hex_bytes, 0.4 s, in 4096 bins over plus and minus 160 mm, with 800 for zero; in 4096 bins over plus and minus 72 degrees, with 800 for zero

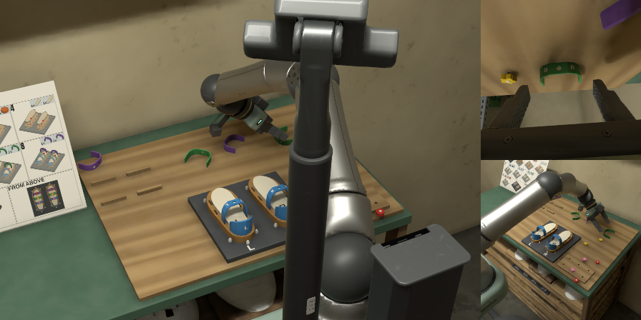R 79 1083 1560, 62 71 33, -47 0 88, 77. Base. Camera 1141, 0 61 80, 100 1 0

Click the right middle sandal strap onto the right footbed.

80B7FF9928008008004D8800800800
